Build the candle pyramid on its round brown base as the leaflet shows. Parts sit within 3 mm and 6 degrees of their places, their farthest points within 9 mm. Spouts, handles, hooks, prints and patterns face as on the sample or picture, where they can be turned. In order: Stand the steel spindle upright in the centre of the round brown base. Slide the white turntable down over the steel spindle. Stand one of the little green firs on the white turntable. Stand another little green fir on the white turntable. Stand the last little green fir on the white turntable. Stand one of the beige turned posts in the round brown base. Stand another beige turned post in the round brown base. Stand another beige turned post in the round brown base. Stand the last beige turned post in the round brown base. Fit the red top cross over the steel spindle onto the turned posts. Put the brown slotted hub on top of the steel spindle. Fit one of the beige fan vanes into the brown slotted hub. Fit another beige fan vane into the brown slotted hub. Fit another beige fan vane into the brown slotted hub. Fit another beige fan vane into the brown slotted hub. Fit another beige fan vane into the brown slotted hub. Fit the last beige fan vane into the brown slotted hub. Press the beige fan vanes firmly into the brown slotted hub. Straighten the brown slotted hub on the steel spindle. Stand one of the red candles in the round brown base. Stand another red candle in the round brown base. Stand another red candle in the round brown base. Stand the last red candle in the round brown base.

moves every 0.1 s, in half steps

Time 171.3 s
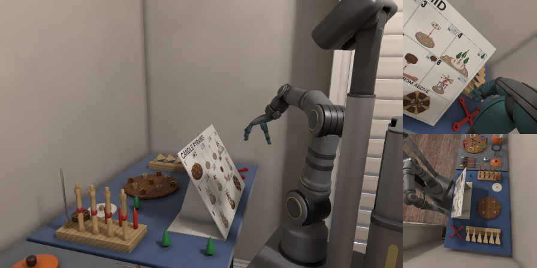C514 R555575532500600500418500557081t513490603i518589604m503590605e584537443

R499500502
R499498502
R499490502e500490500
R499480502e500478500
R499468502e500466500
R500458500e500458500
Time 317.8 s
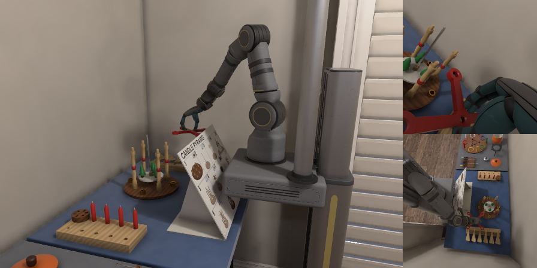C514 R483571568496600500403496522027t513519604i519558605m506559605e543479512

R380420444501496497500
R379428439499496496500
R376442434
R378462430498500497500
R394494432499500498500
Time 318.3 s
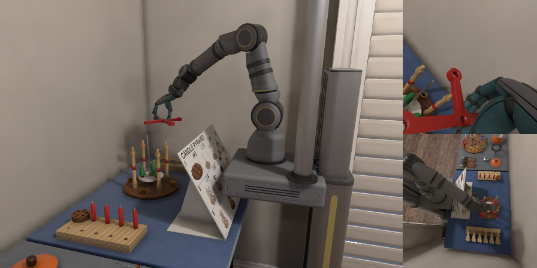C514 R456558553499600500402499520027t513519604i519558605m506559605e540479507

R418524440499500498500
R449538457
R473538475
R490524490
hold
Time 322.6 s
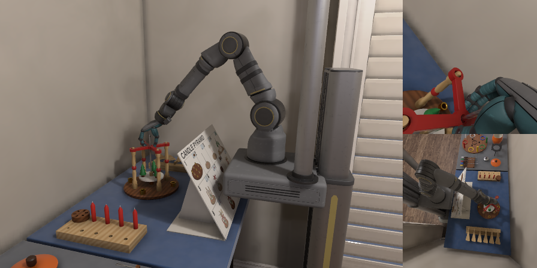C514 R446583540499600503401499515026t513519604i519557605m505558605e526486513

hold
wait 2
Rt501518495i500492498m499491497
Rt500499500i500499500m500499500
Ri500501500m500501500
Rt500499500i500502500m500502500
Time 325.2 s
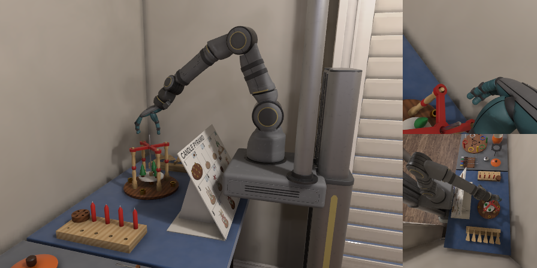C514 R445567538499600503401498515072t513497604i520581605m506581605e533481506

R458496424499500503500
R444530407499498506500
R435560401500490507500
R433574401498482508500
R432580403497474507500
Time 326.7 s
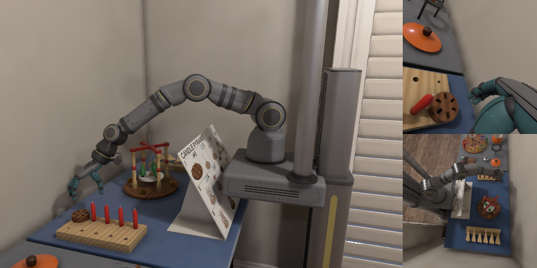C514 R404607472501600500411500455072t513497604i520581605m506581605e494522494

R478526457501492502500
R489512481
R496504493
hold
hold
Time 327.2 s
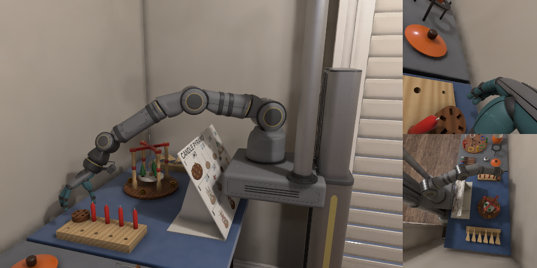C514 R401611466500600500412500452072t513497604i520581605m506581605e492529491

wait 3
R501498504
hold
hold
R501498502
hold
hold
R501512502499500498500
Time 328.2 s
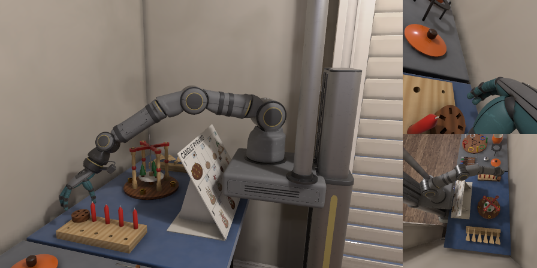C514 R401610466500600500412500452072t513497604i520581605m506581605e492529491

R501528502
R499540503
R498540501
R500534500
R501526502
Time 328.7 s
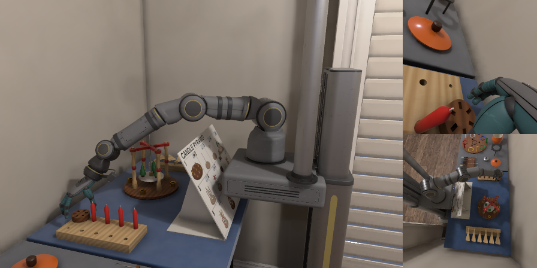C514 R400618466501600500412501452072t513497604i520581605m506581605e491536491

R501514502
hold
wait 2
Rt500505500i500496500m500495500
hold
Rt500505500i500496500m500495500
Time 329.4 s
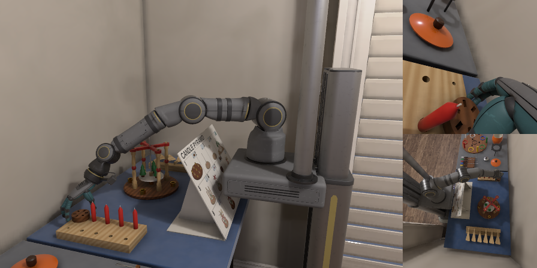C514 R401620466501600500412500452065t513500605i520578605m506578605e491537491

Rt500505500i500496500m500495500
Rt500505500i500496500m500495500
Rt500505500i500496500m500495500
Rt500505500i500496500m500495500
Rt500504500i500495500m500495500
Rt500499500i500495500m500501500
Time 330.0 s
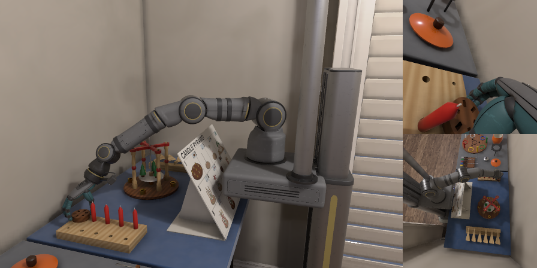C514 R401620466501600500412500452052t513507604i520571605m505571605e491537491

Rt500501500i501500500m500499500
Rt500508500i500499500m500497500
Rt500515499i500496500m500493499
Rt501518498i499492499m500492498
Rm500491498
Rt501517498i499491499m500490498
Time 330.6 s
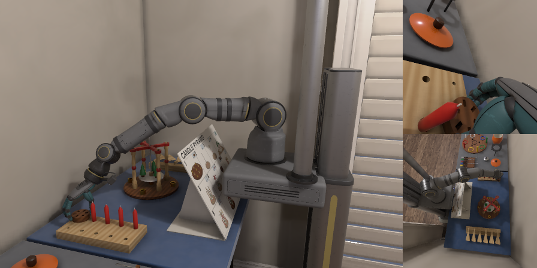C514 R401620466501600500412501452050t513508604i520571605m505570605e491537491

hold
hold
R501480502
R502458503
R501438509
R503428522
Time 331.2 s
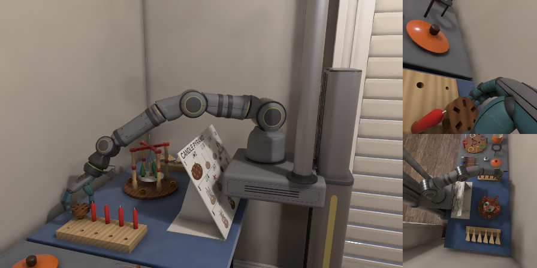C514 R401613467500600500412500452049t513508605i520570605m505570605e491532492

R504418553
R509410581499498498500
R515408604
R521410614499496498500
R528412616501496497500
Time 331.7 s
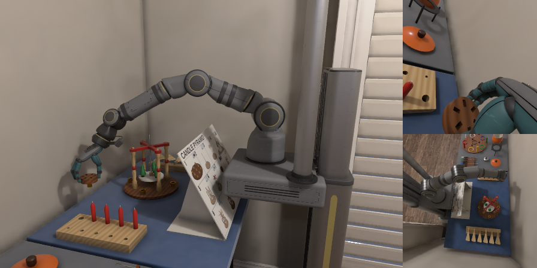C514 R403593486501600499413501451049t513508605i520570605m505570605e496517502

R537412615501496497500
R544412611501496497500
R552414609499496498500
R558416608499496498500
R565418606500496500500e556446532
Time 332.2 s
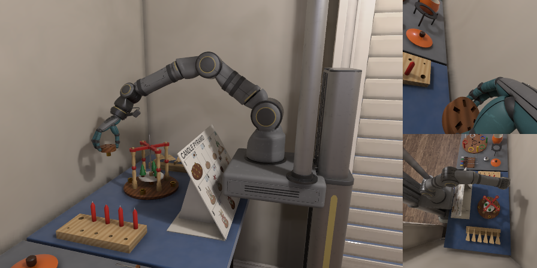C514 R415574511502600499415501448049t513508605i520570605m505570605e506502514

R571422604500496500500
R575428604500496500500
R581436605500496500500
R584444603500496500500
R585462590
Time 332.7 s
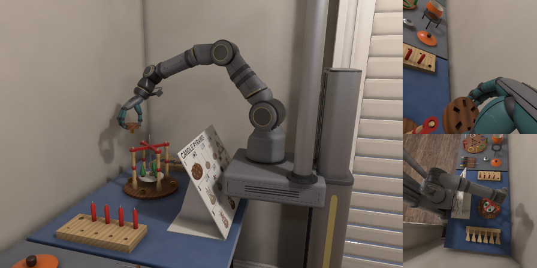C514 R432559535501600500416501445049t513508605i520570605m505570605e520492520

R578482573500498500500
R557502546
R536516521
R518516505
hold
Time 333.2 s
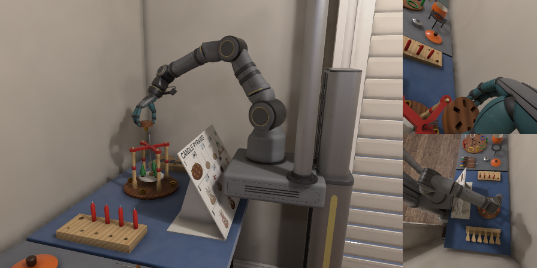C514 R443560542501600500417500445049t513508605i520570605m505570605e526489522

hold
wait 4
R499500498
hold
hold
hold
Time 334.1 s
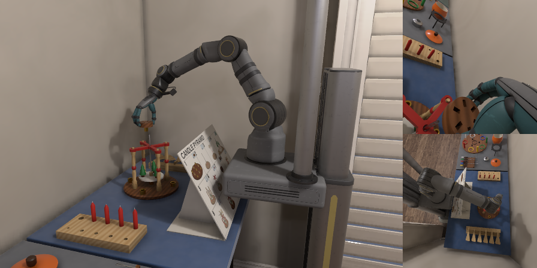C514 R443560542501600500417501445049t513508605i520570605m505570605e526489522

hold
R509504496
R518508490
R520514487501500502500
R517516489
R510516493
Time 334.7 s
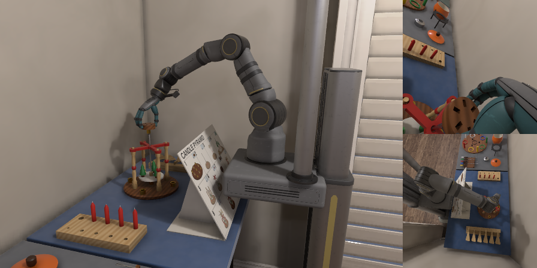C514 R446562540500600500417500445049t513508605i520570605m505570605e529487520

R503514498
hold
hold
hold
hold
R498508501
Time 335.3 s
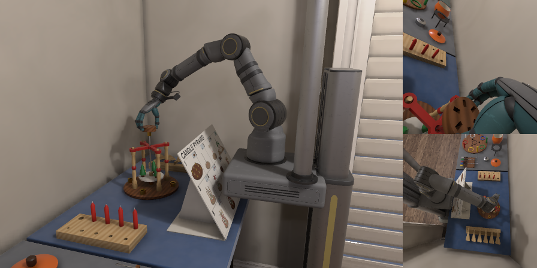C514 R446564540500600500417500445049t513508605i520570605m505570605e529487520

R498516501
R498522501
R499520503
hold
R500506500t502517498
